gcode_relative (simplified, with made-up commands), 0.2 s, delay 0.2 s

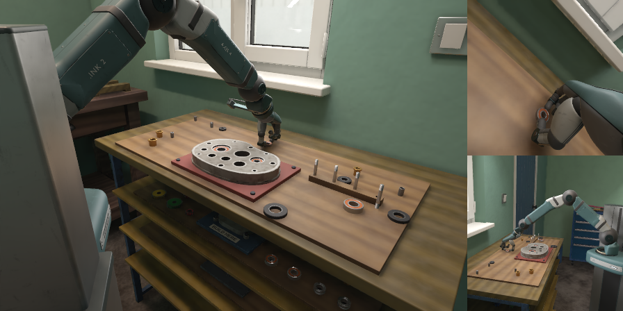R 438 -554 12, 0 0 -100, 54 -84 0, 12, tips 18 27 107, 17 65 108, 6 43 71. Base. Camera -421 -224 385, 88 -22 -41, -24 -97 1

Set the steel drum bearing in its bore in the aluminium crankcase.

G91 G1 X0.0 Y0.0 Z3.4 A0.0 B0.0 C0.0 S0.0
M100 (middle) 0.0 0.0 -2.0
